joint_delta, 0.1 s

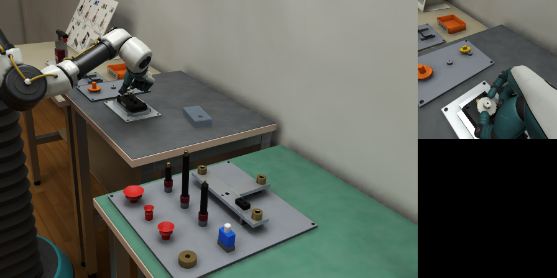R joints 6 35 105 69 -76 -2, 439 -258 48, -19 45 -88, 93 38 0, 14, tips 18 26 107, 17 65 109, 6 45 63, -10 43 56, -22 42 51. Torso joints 433. Base. Camera -303 -1439 567, 61 65 -44, 74 -67 5

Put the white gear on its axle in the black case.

R496498503492507509486t500506498i501493496m500500500r500500500l500500500 B500500500
